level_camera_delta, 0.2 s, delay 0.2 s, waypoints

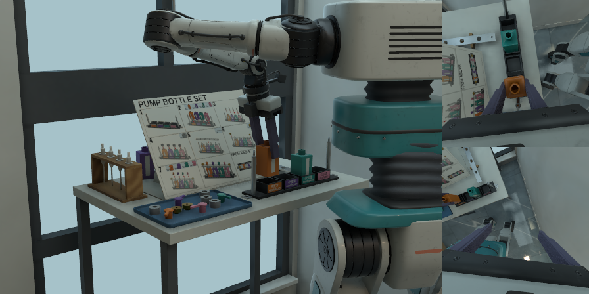R 553 44 1605, 0 100 0, 98 0 18, 128. L 133 345 1563, 19 97 16, 63 0 -77, 47. Base. Camera 465, 0 21 98, 100 0 0

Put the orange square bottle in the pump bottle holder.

R499499500 L500507500499500500490 B500500500
